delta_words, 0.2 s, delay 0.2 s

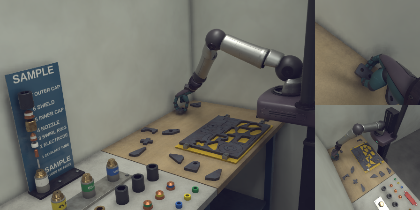R 105 693 1912, -1 100 0, -82 -1 58, 36, tips 17 26 124, 23 78 125, 6 76 126, -9 40 61, -21 40 55. Base. Camera 723, -2 33 94, 100 6 0

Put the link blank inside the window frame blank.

R right 30 up 30 near 52 ccw 20 close 15t502531488i499487498m499478493r499500496l500501497 B500500500
